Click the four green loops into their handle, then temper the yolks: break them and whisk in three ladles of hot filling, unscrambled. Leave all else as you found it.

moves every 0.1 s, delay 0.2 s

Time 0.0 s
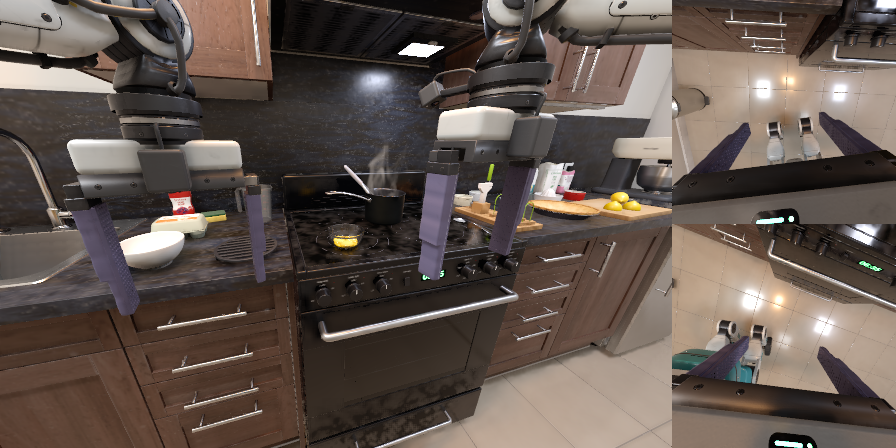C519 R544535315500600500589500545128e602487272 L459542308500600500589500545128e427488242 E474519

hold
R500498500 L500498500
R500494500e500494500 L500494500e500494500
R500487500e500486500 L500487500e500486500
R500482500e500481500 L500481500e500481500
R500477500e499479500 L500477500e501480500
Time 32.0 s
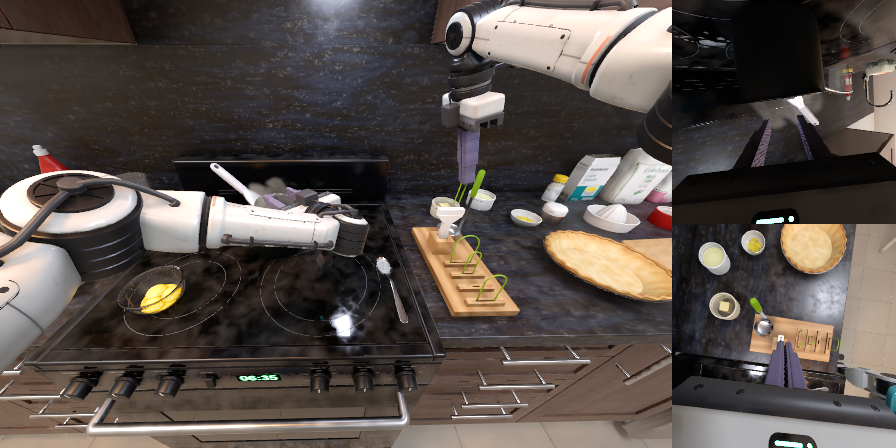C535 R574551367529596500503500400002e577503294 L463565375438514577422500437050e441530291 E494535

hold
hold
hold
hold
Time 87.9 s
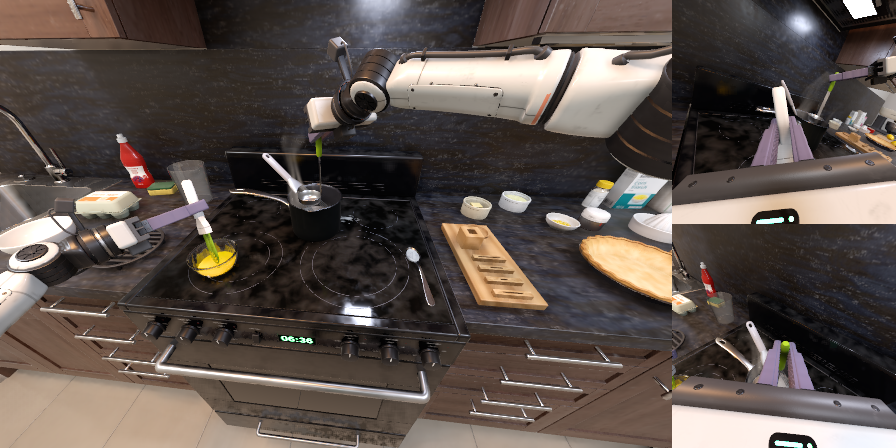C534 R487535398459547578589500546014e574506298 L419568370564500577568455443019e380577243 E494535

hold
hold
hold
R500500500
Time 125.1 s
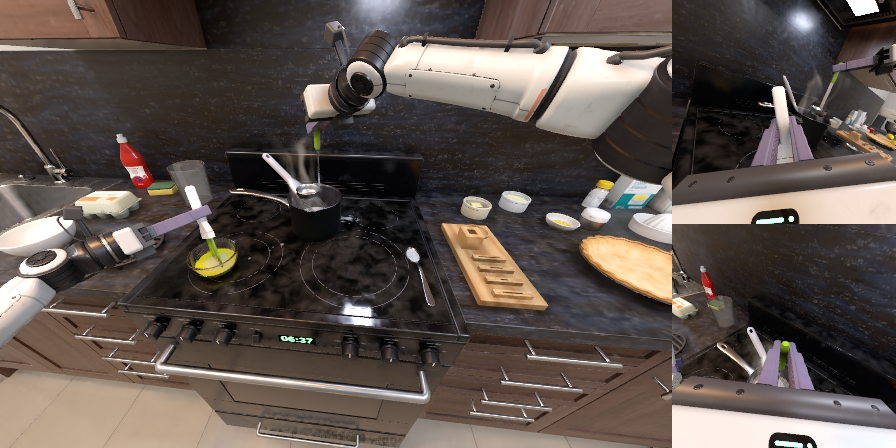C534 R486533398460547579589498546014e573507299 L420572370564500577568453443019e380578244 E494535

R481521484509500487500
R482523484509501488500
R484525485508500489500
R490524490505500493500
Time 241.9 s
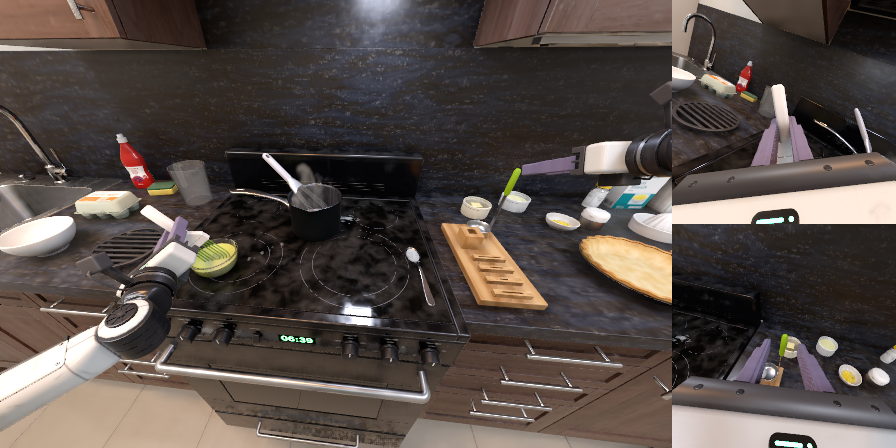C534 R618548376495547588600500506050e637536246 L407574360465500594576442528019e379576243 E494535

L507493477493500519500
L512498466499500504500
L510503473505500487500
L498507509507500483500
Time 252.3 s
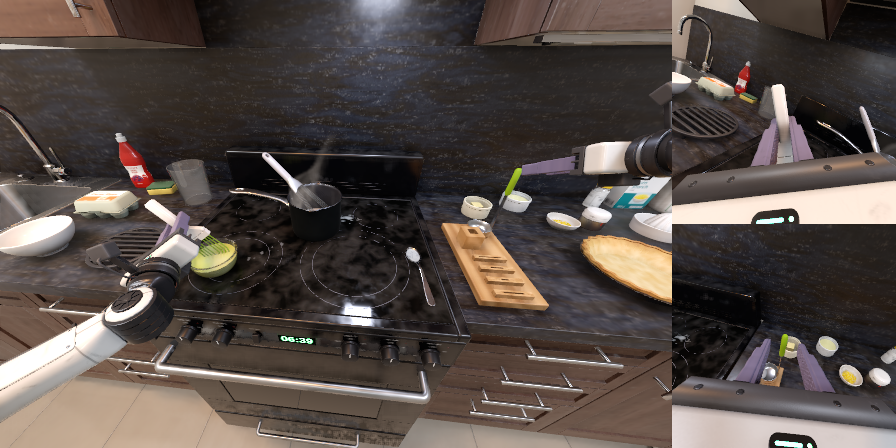C534 R618548376495547588600500506050e637536247 L408574358466501594576442529019e379577242 E494535

L498498505
hold
L500499500
hold
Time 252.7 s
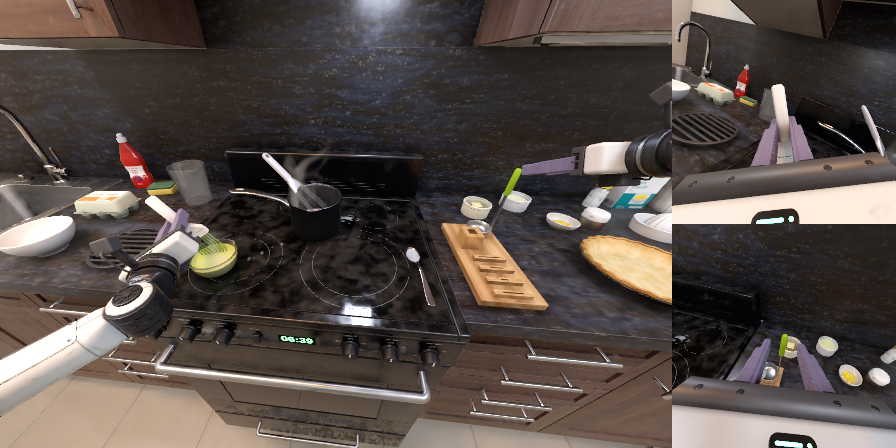C534 R618548376495547588600500506050e637536246 L406572362465500594583453531019e378575244 E494535

hold
hold
hold
hold
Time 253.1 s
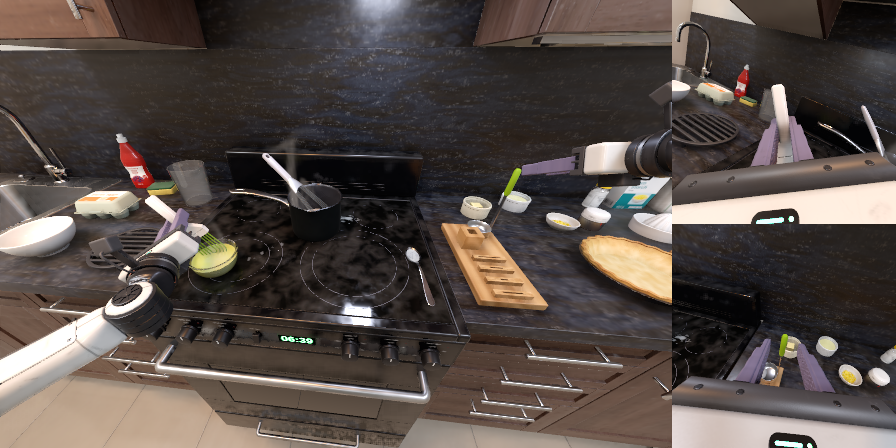C534 R618548376495547588600500506050e637536246 L406572362465500594582452531019e378575244 E494535

hold
hold
hold
hold
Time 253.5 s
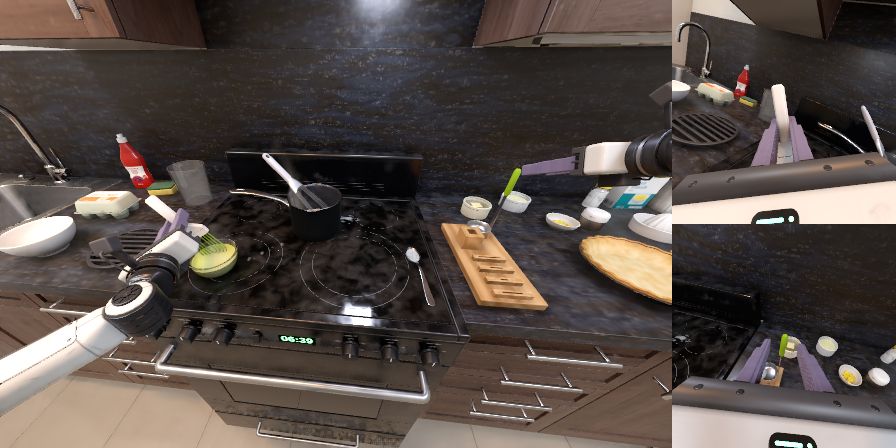C534 R618548376495547588600500506050e637536246 L406572362465500594582452531019e378575244 E494535

hold
hold
hold
hold
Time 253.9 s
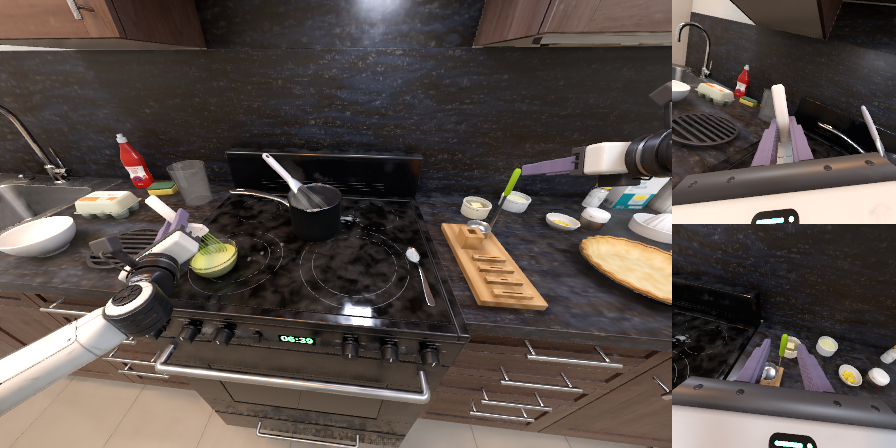C534 R618548376495547588600500506050e637536246 L406572362465500594582452531019e378575244 E494535

hold
hold
hold
hold
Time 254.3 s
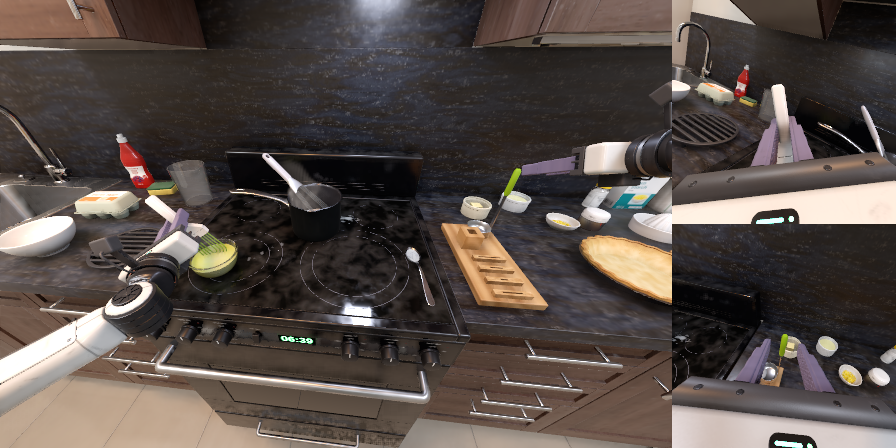C534 R618548376495547588600500506050e637536246 L406572362465500594582452531019e378575244 E494535

hold
hold
hold
hold
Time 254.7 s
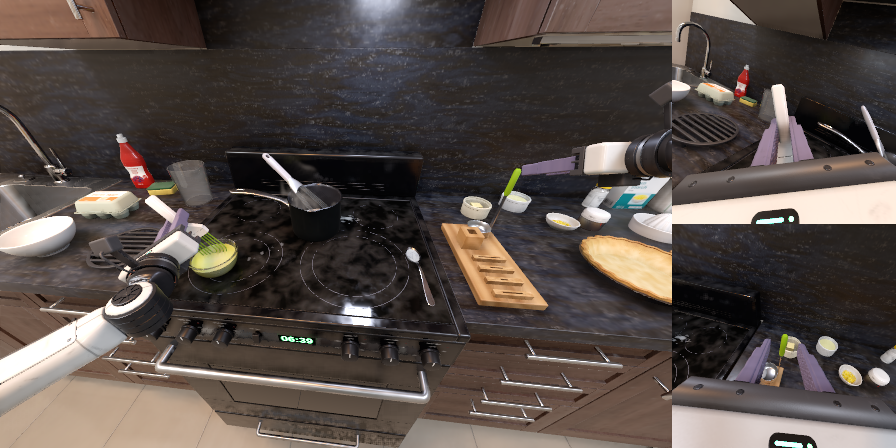C534 R618548376495547588600500506050e637536246 L406572362465500594582452531019e378575244 E494535

L506495484501500497500
L511490473501501496500
L503486491498500506500
L493486515495500514500
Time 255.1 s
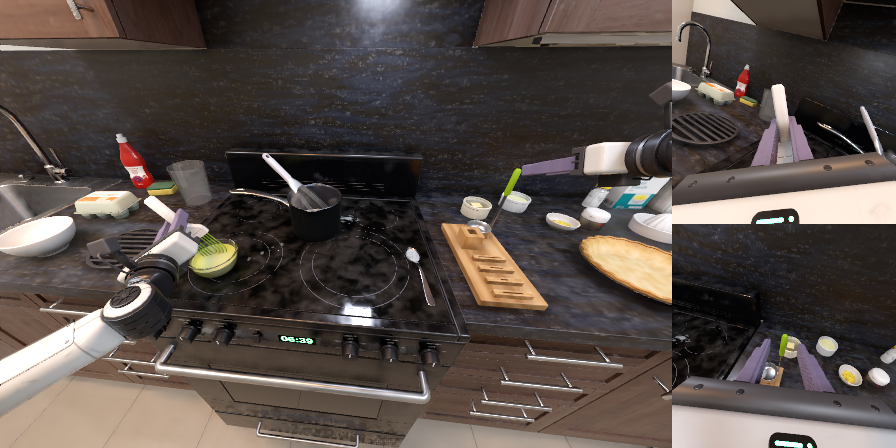C534 R618548376494547588600500506050e637536246 L408570358466501594581450530019e377574241 E494535

L494497518500500500500
L501506505506500485500
L505502486502500495500
L506494479496500511500
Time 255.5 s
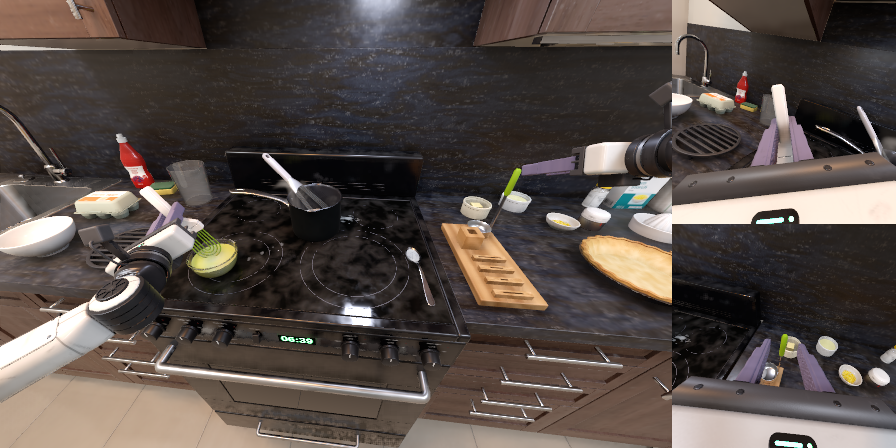C534 R618549376495547588600500506050e637536246 L406567361466501594584456531019e377573243 E494535

L497500504497500508500
L490510528501500497500
L499516507503500492500e503506500
L510513475502500493500
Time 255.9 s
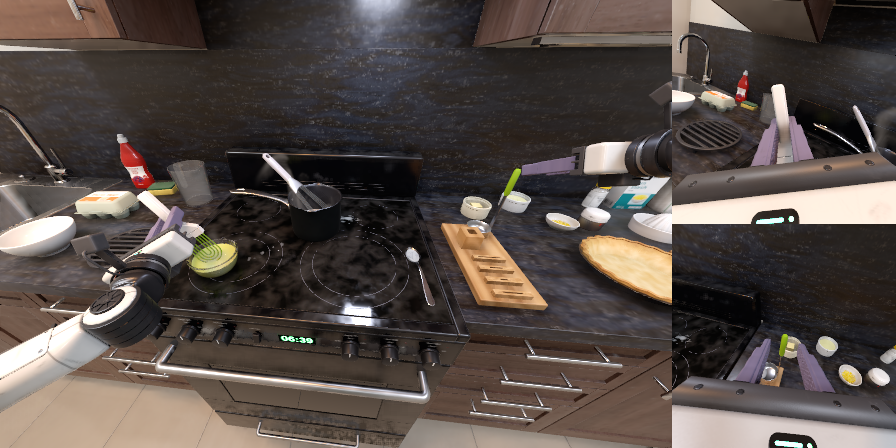C534 R618548376495547588600500506050e637537247 L406568360466500594584456531019e378574244 E494535

L504497485498500504500
L494483513496500513500
L494489518500500500500
L500500505505500485500
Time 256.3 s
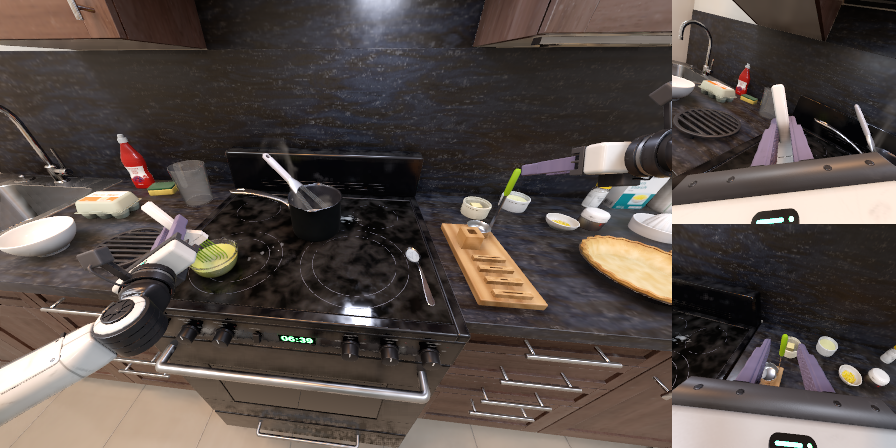C534 R618548377494547588600500506050e637537247 L408571357466501594583453531019e377574242 E494535

L505498486502500495500
L506492479497500511500
L497495504497500508500
L490502528501500498500
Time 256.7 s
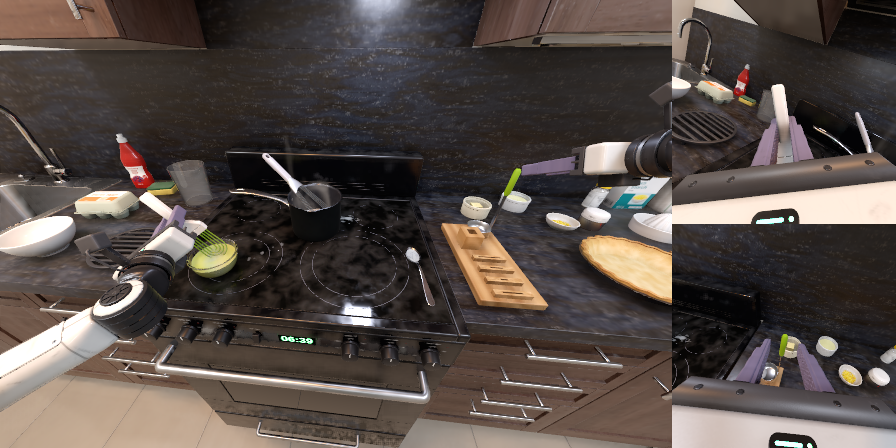C534 R618548376495547588600500506050e637536246 L408567357466501594583453530019e376573242 E494535

L499509507503500492500
L510513475502500493500
L504508485499500505500
L494502513496500513500
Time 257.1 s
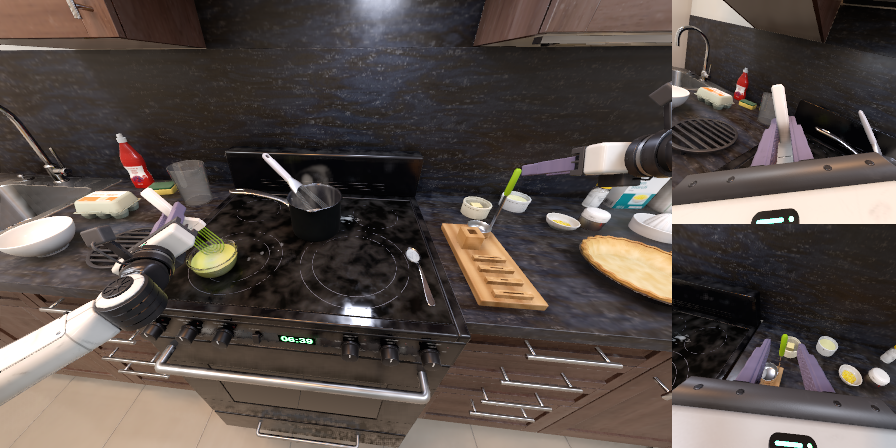C534 R618549376495548588600500506050e637536246 L407569359466501594581450530019e377575241 E494535

L495498518500500500500
L500494505505500485500
L505493486501500495500
L506495479496500511500
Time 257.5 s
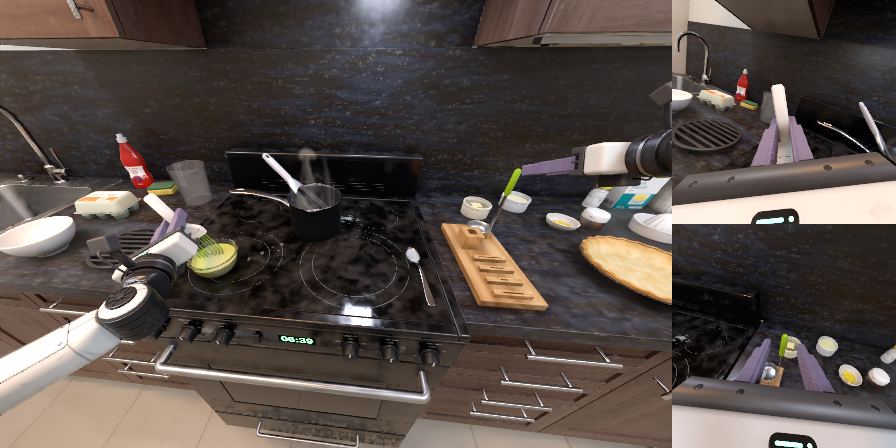C534 R618549376495548588600500506050e637536246 L407570361466500594584456531019e378575243 E494535

L497505504497500508500e498496502
L490513528501500497500e506504511
L499512507503500492500e504506501
L510502475503500494500
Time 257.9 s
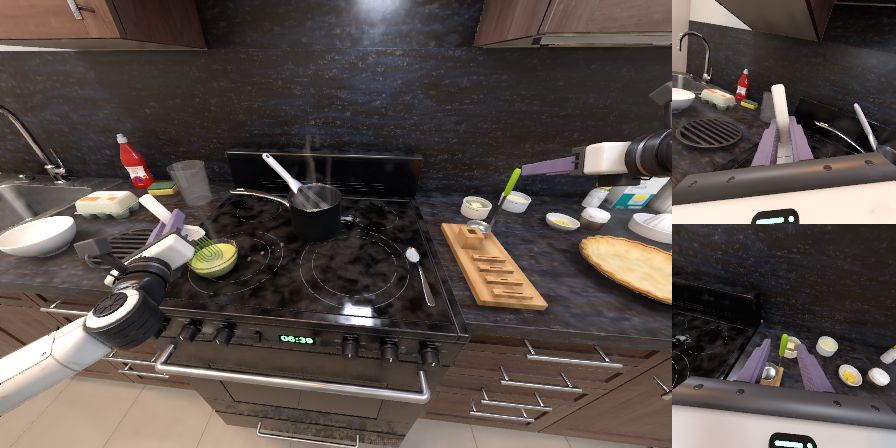C534 R618548376495547588600500506050e637536247 L406569360466501594584456531019e378574244 E494535

L504487485498500505500
L493479513495500513500
L494493518500500500500
L501510505506500485500
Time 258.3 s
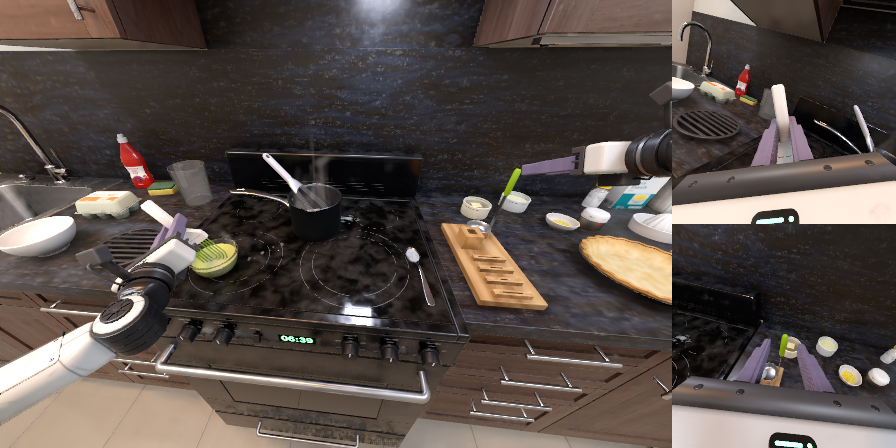C534 R618548376495547588600500506050e637536247 L407568358466501594585457531019e377572243 E494535

L505513486502500495500
L506507479496500511500
L498502504497500508500
L490499528501500497500
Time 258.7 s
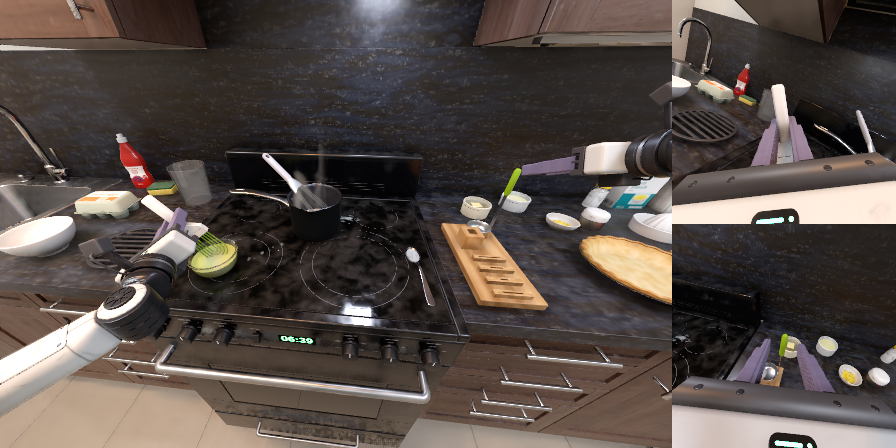C534 R618548376495547588600500506050e637536246 L408570357466501594583453530019e377574241 E494535

L499494507503500492500
L510490475502500493500
L504489485498500504500
L494495513496500513500
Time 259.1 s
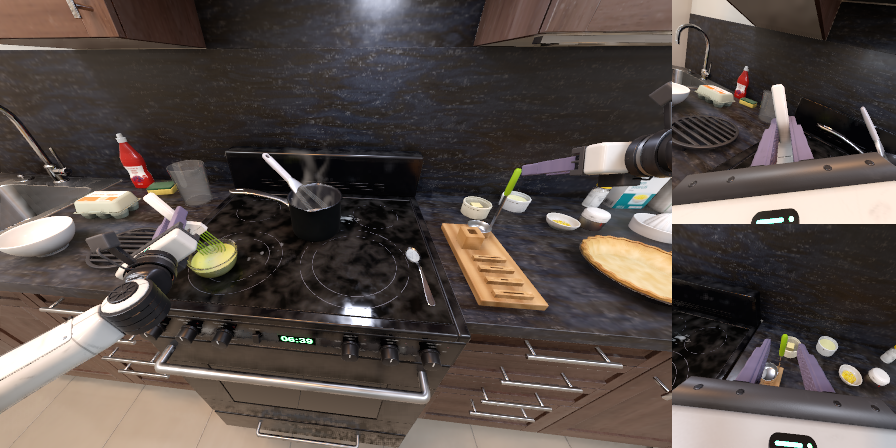C534 R618549376495548588600500506050e637536246 L407570361466501594582452530019e378575242 E494535

L494511518500500500500
L499521507506500485500
L499513503504500491500
L497500505498500504500
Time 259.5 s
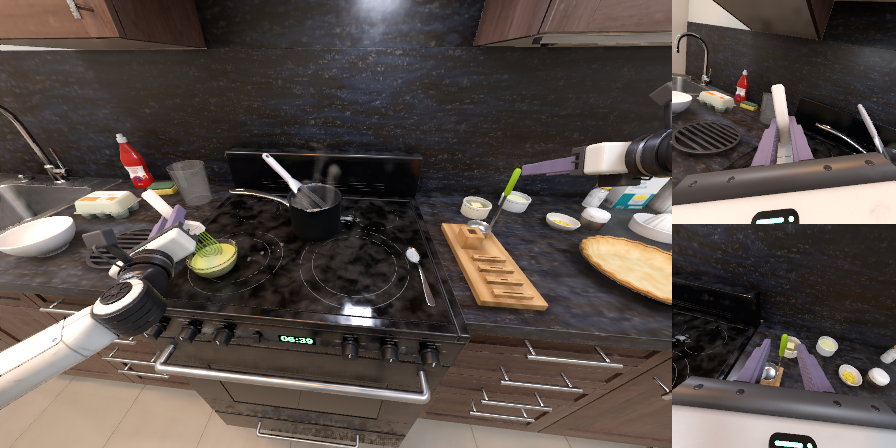C534 R618548376495548588600500506050e637536246 L406571361466501594582452530019e379576242 E494535

L498496504497500507500
hold
hold
hold
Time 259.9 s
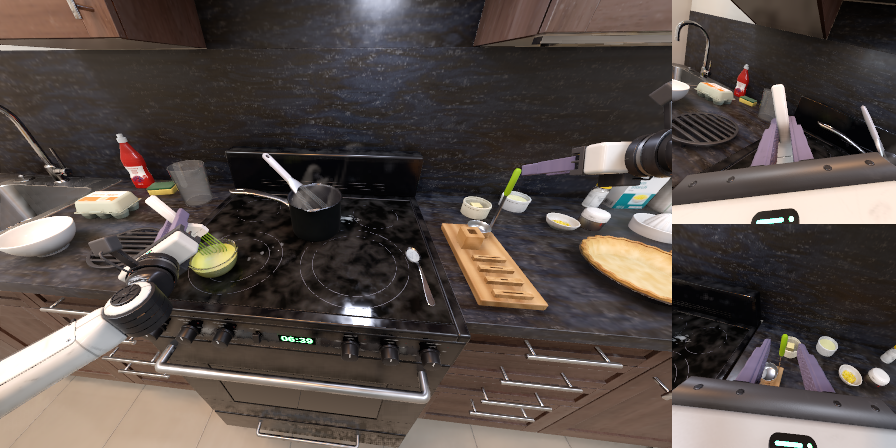C534 R618548376495547588600500506050e637536246 L406572363466501594583453531019e379576243 E494535

hold
hold
hold
hold
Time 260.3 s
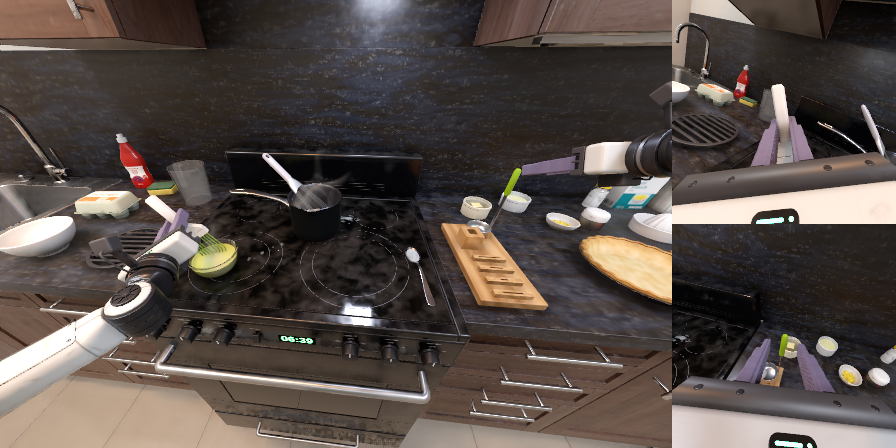C534 R618548376495547588600500506050e637536246 L406572362466500594583453531019e379576243 E494535

hold
hold
hold
hold
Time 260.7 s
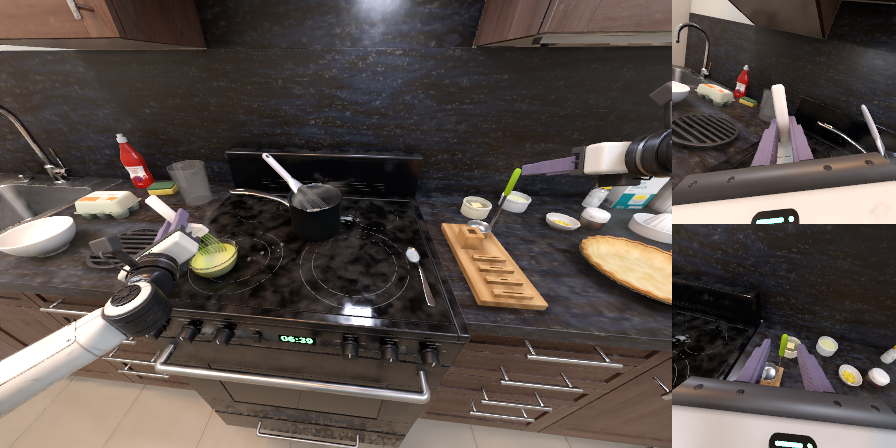C534 R618548376495547588600500506050e637536246 L406572362466500594583453530019e379576243 E494535

hold
hold
hold
L503505497503500492500
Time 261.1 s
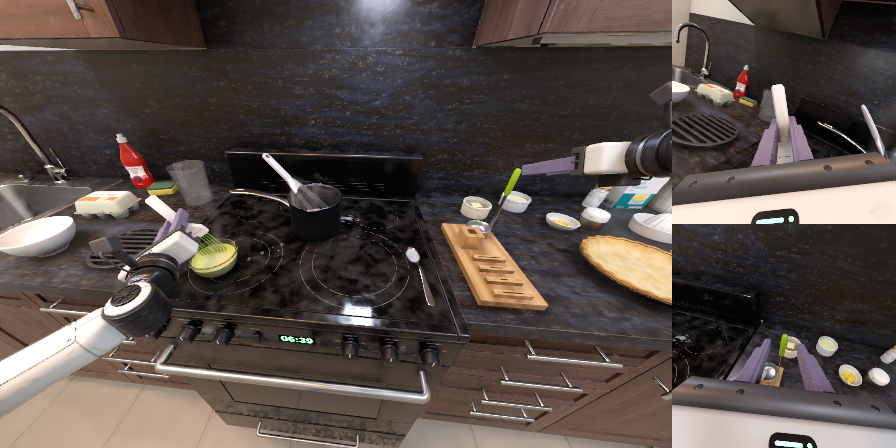C534 R618548376495547588600500506050e637536246 L406572362466500594583453530019e379576243 E494535

L506509492505500485500e501506495
L509504478503500492500
L510496468499500504500
L505491479494500516500
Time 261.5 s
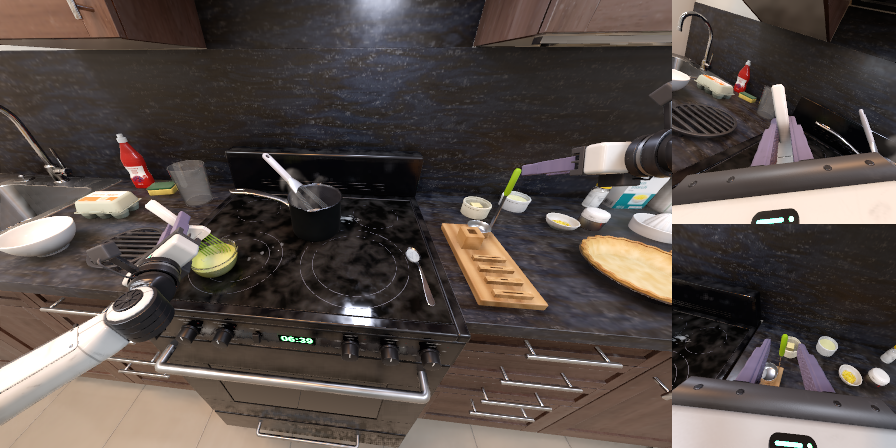C534 R618548376495547588600500506050e637536246 L407574361466501594577443528019e379577242 E494535

L498489499492500523500
L491493523494500517500
L486498537
L488503533503500492500
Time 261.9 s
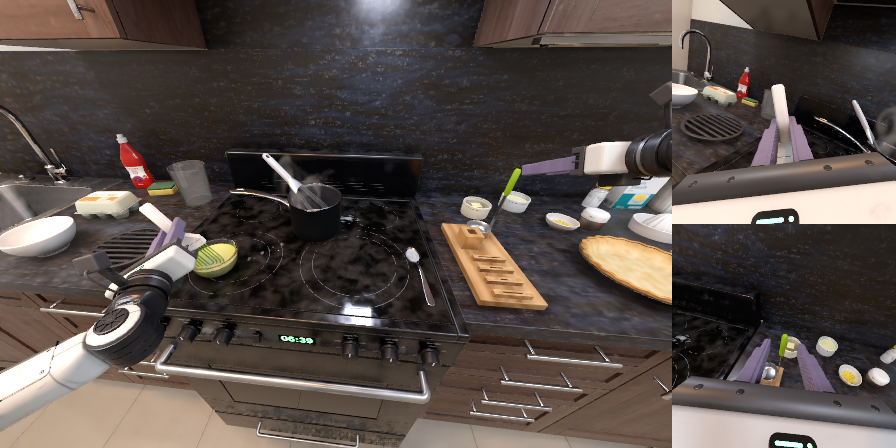C534 R618548376495547588600500506050e637536246 L409570354466500594588464532019e377573241 E494535

L495508519507500480500
L504511495508500478500
L512511474506500483500
L513501464501500497500
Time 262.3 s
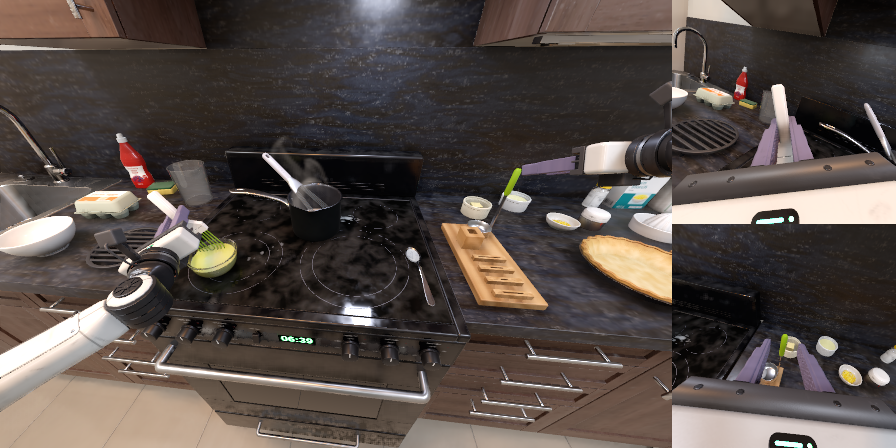C534 R618548376495547588600500506050e637536246 L405572365466501594580449530019e380578244 E494535

L510491467496500511500
L502489486493500521500
L494490509492500523500
L489494529495500514500
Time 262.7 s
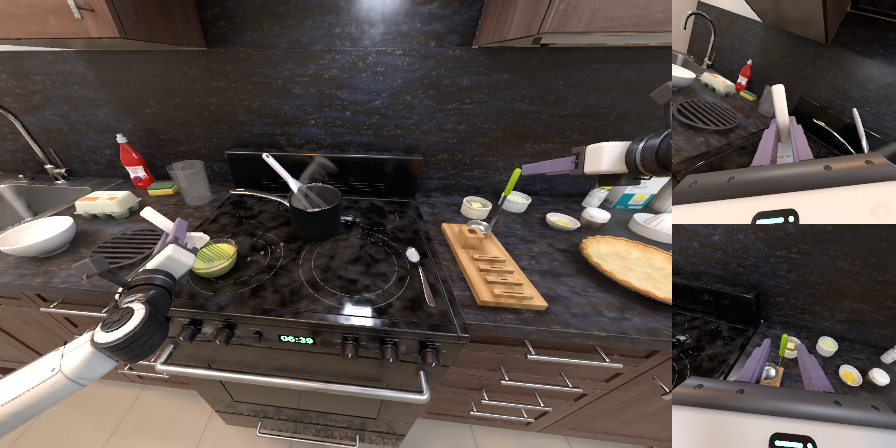C534 R618548376494547588600500506050e637536247 L410573353466501594580447529019e378577238 E494535

L486499538500500501500
L491506529505500486500e509506512
L498510511508500477500
L507511486507500480500
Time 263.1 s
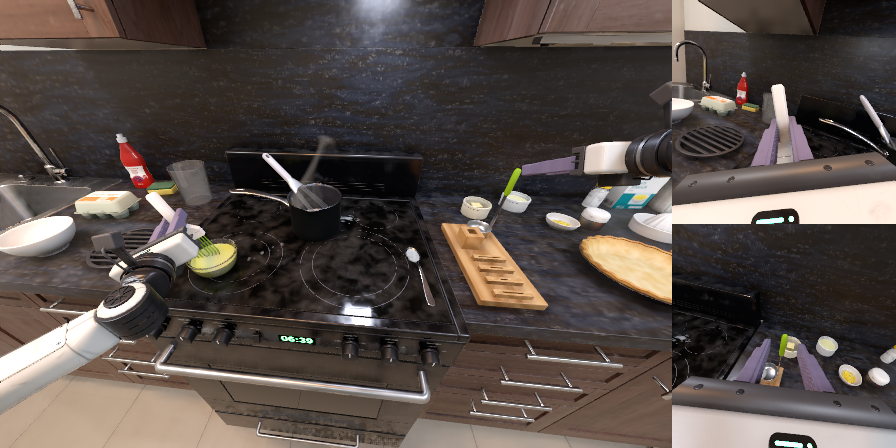C534 R618548376495547588600500506050e637536246 L405570364466500594587462532019e379576245 E494535

L514509467504500488500
L512497464500500503500
L507488472495500516500
L499489495492500522500
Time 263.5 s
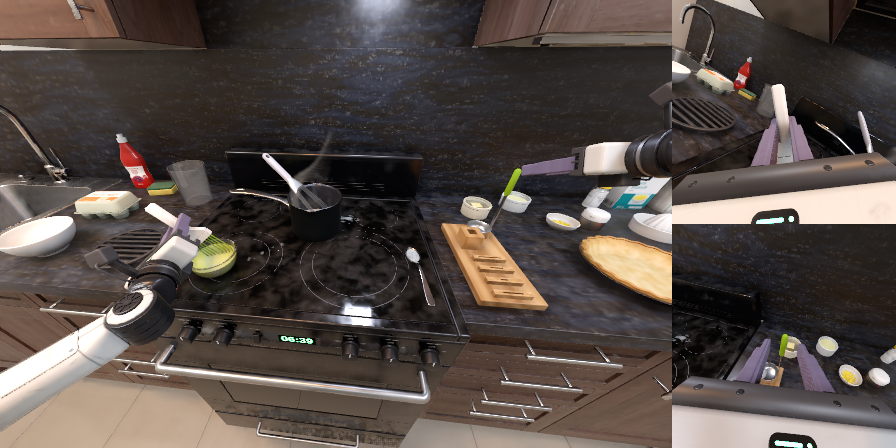C534 R618549376494547588600500506050e637536246 L408575359466501594575440528019e380579240 E494535

L492492518492499521500
L488497534497500509500
L487501537502500494500
L493507522506500482500
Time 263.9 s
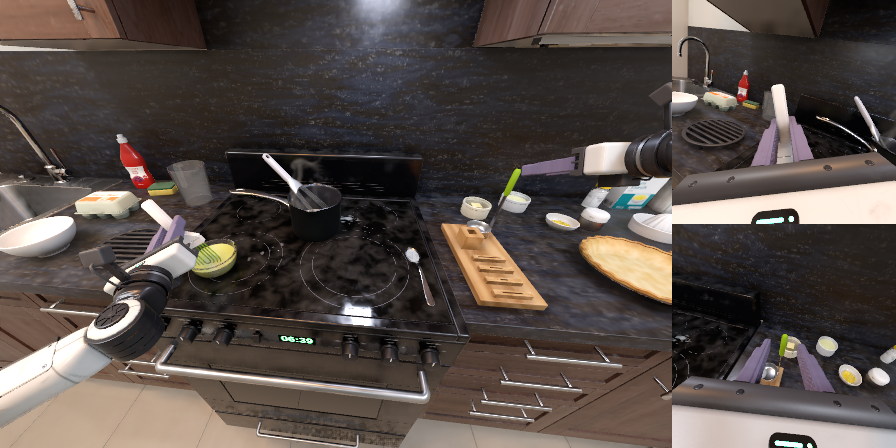C534 R618549376495547588600500506050e637536246 L407570358466501594589467533019e378575242 E494535

L502511501508500477500
L510510477507500483500
L514504463
L511494466497500508500
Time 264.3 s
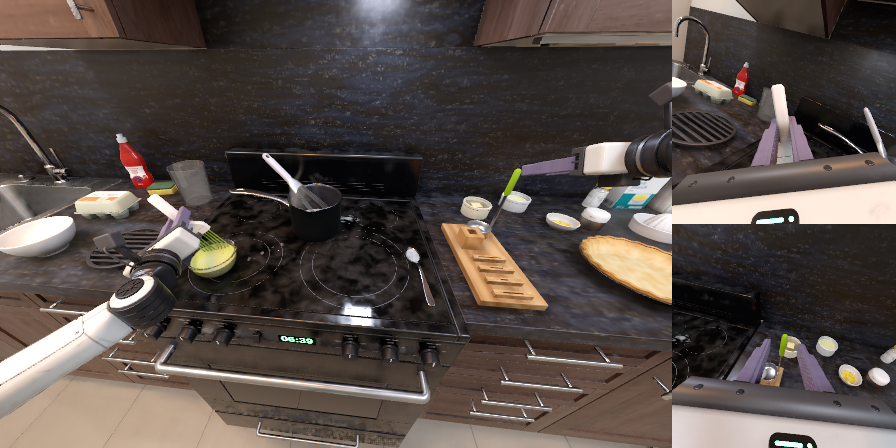C534 R618549376495547588600500506050e637536246 L406574364466501594577443529019e381580241 E494535

L504488480493500520500
L495489505492500522500
L489494527494500517500e499489516
L488499536499500503500
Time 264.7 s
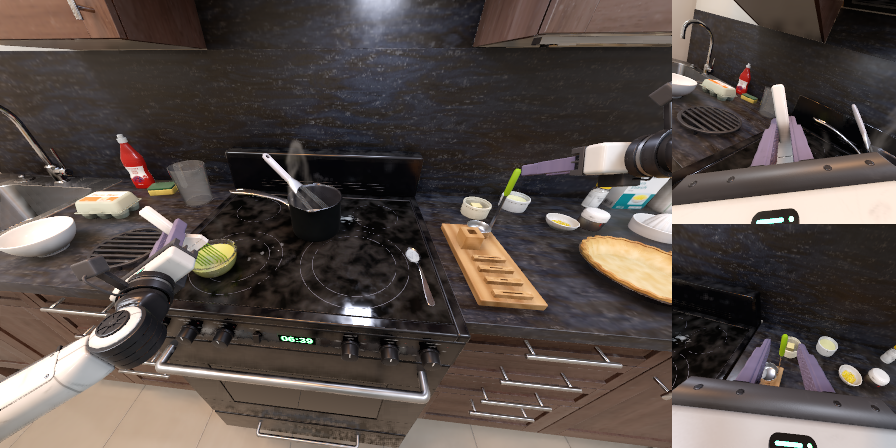C534 R618548376494547588600500506050e637536246 L410572352466500594583454530019e377577238 E494535

L489503533504500489500
L497509513507500479500
L506513491508500477500
L512508471505500487500
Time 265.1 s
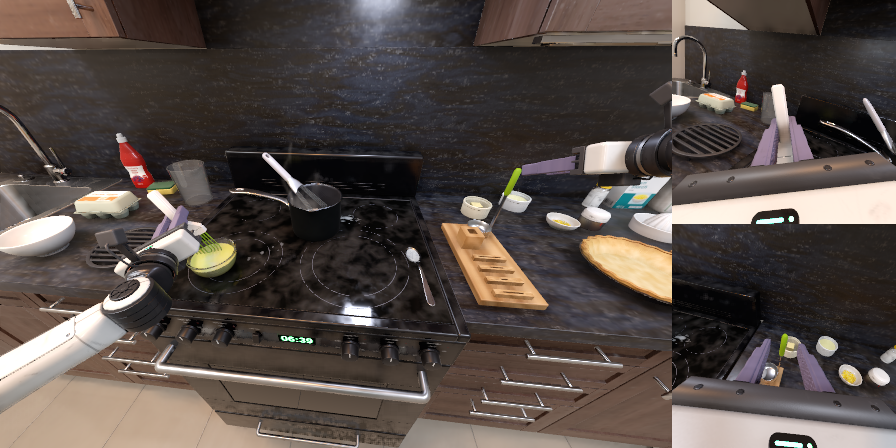C534 R618548376495547588600500506050e637536246 L405571365466500594586460532019e379576245 E494535

L514499462501500500500
L508491471496500513500
L501488489492500522500
L493490514492500520500
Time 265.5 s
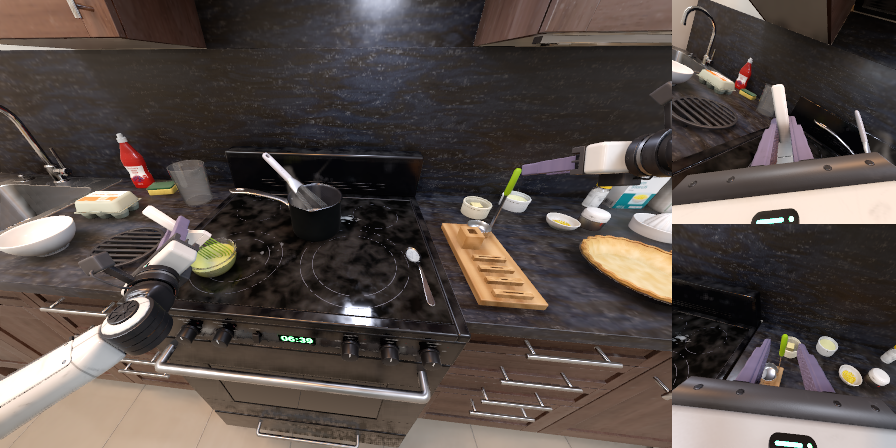C534 R618548376494547588600500506050e637536247 L410573354466500594578445528019e378578238 E494535

L488496531496500512500
L491502527501500497500
L497506513505500485500
L500505503504500487500
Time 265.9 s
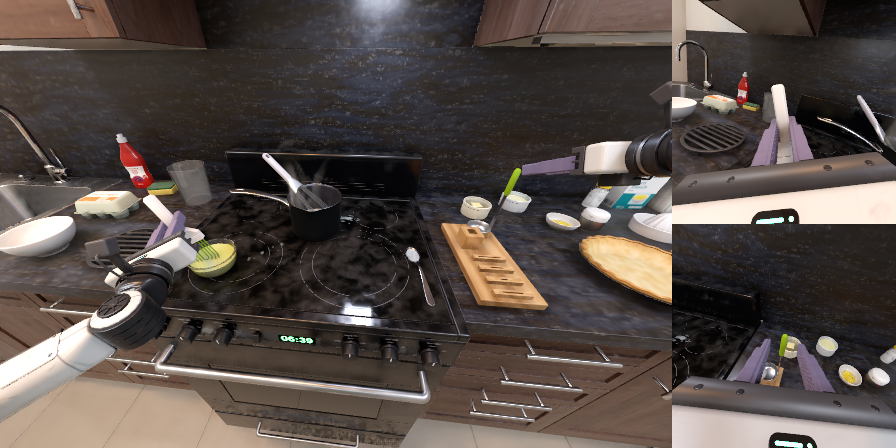C534 R618548376495547588600500506050e637536246 L407570359466500594589467532019e378576242 E494535

hold
hold
hold
hold
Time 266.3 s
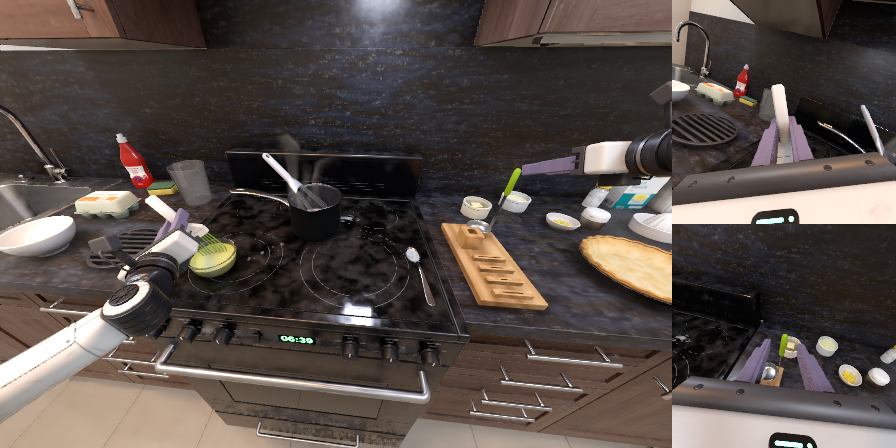C534 R618548376495547588600500506050e637536246 L406572362466501594583453531019e380578243 E494535

hold
hold
hold
hold
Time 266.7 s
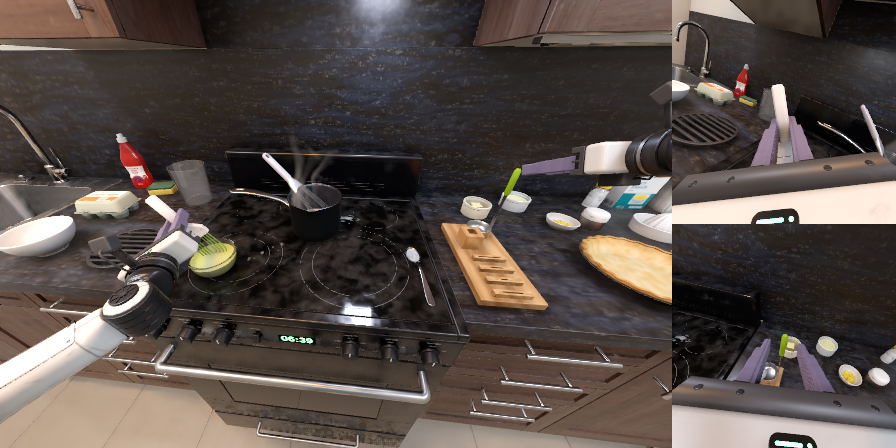C534 R618548376495547588600500506050e637536246 L406572362466501594583453531019e380578243 E494535

hold
hold
hold
hold
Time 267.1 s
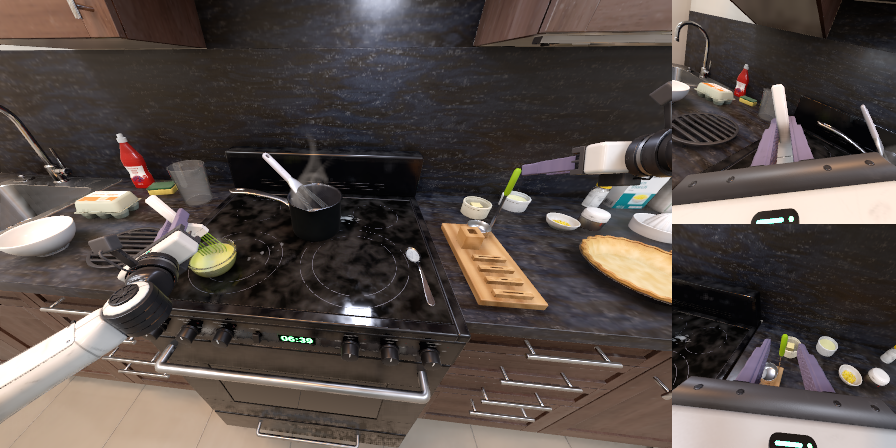C534 R618548376495547588600500506050e637536246 L406572362466501594583453531019e380578243 E494535

hold
hold
hold
hold
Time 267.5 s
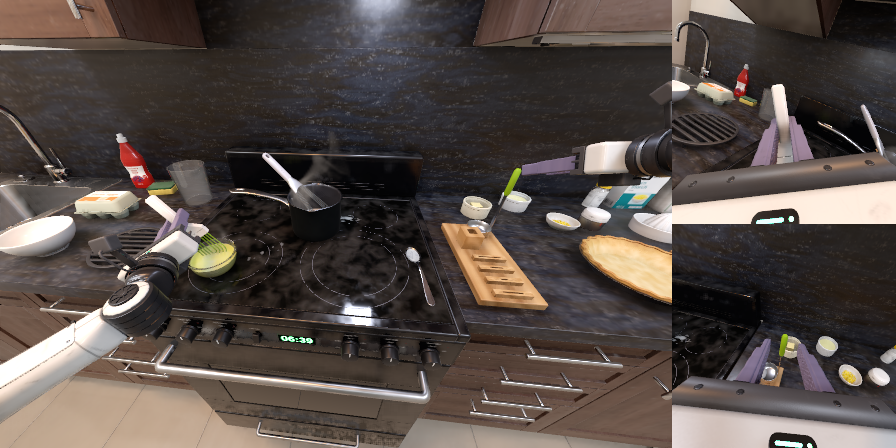C534 R618548376495547588600500506050e637536246 L406572362466501594583453531019e380578243 E494535

hold
hold
hold
hold
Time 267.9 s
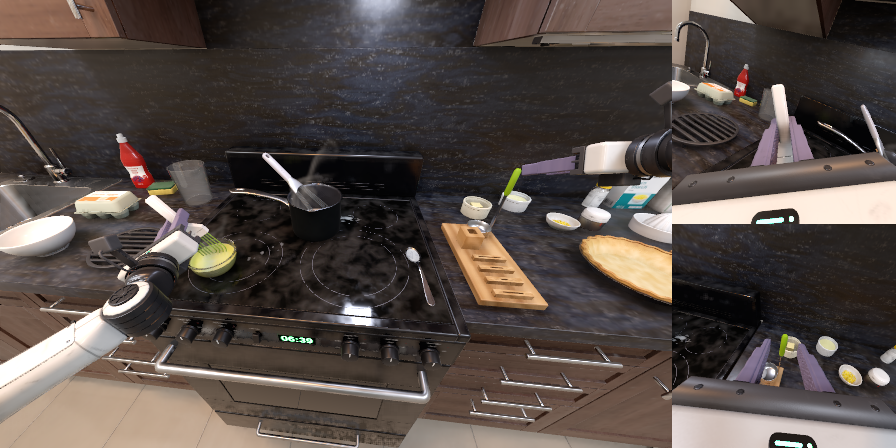C534 R618548376495547588600500506050e637536246 L406572362466501594583453531019e380578243 E494535

hold
hold
L502488493501500501500
L504476486500500502500
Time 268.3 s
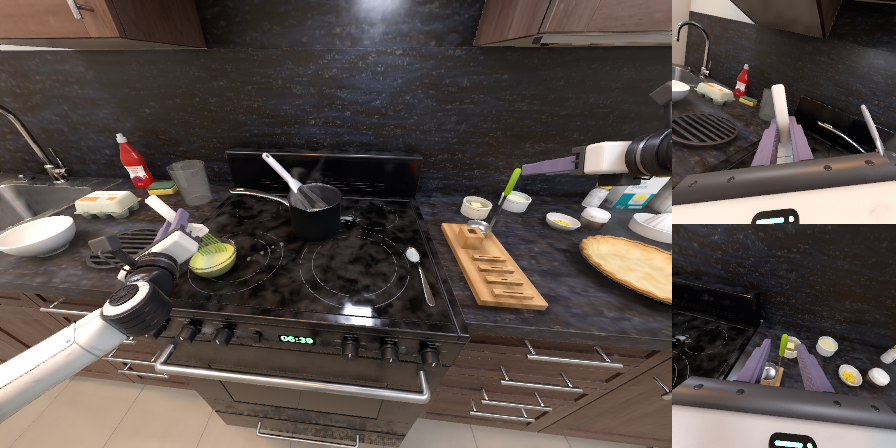C534 R618548376495547588600500506050e637536246 L406572362466501594583453531019e380578243 E494535

L503468489
L501469496500500501500
L500489500
L500507501
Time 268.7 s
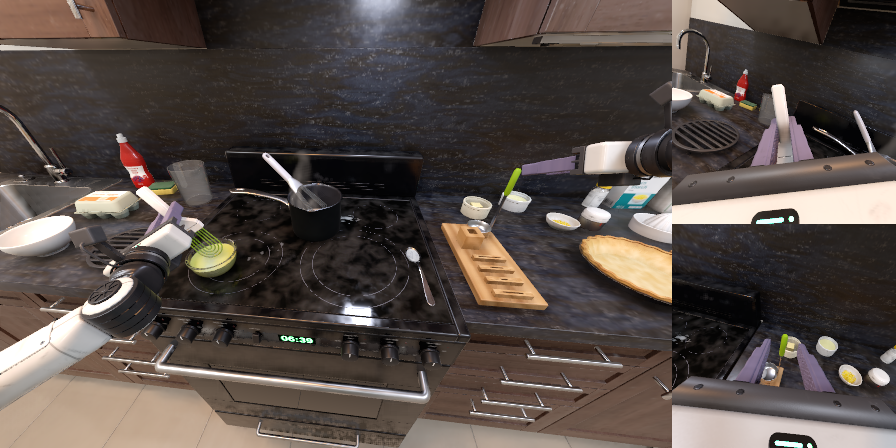C534 R618548376495547588600500506050e637536247 L407561358466501594584454531019e378574243 E494535

L500502500
L500490500
L500497500
L501511500
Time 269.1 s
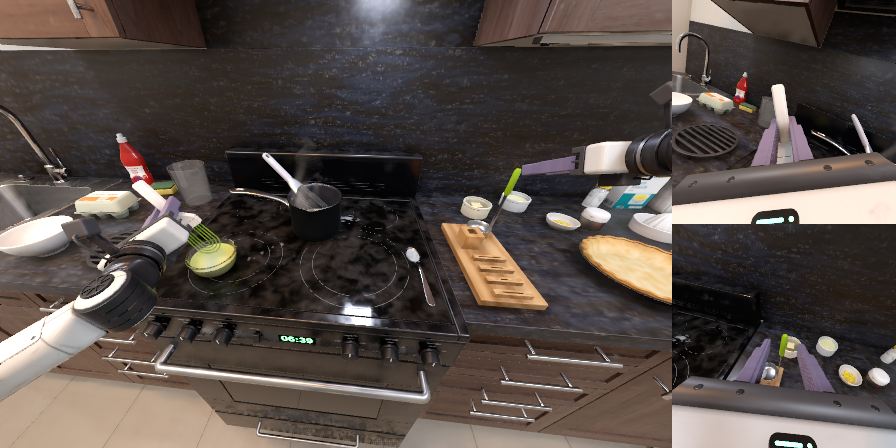C534 R618548376495547588600500506050e637536246 L407560358466500594584455530019e378574243 E494535

hold
L500499500
L500490500
L500484500
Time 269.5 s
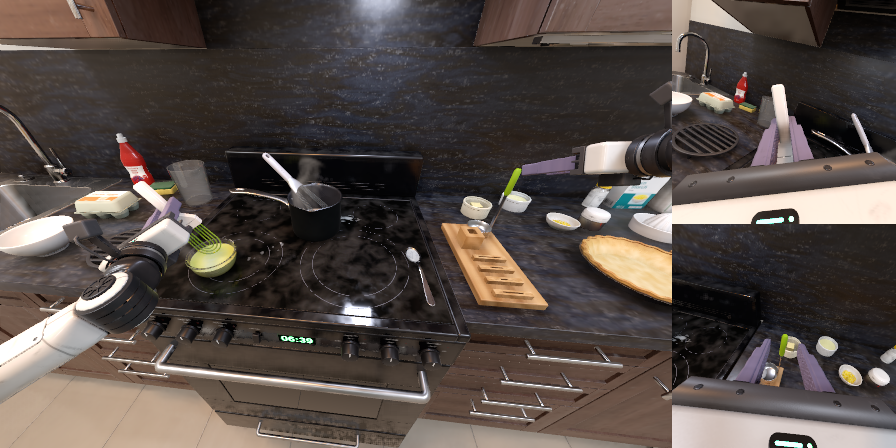C534 R618548376495547588600500506050e637536246 L407562358466500594584455530019e378575243 E494535

L501482501501500500500
L504482501e513519504
L503482501503500499500e532548501
L503482504511499495500e538550501
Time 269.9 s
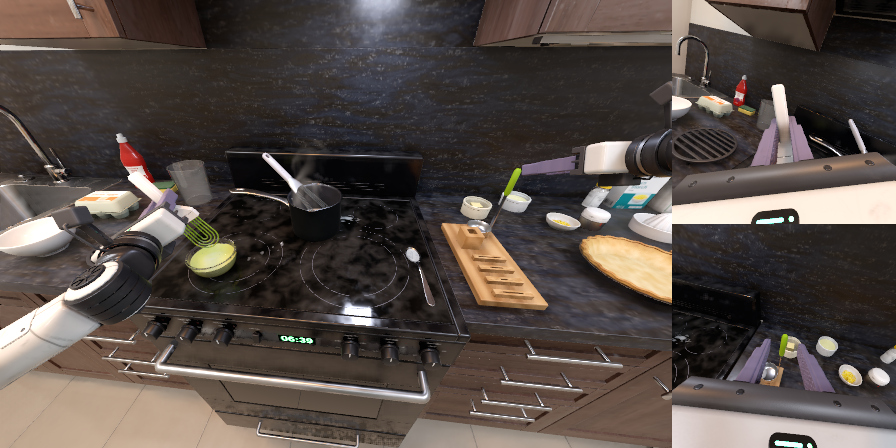C534 R618548376495547588600500506050e637536246 L408555359466499594584455530019e380577245 E494535

L508481509521499491500e536537504
L513481512525501488500
L516483513526503486500
L516485512524504484500
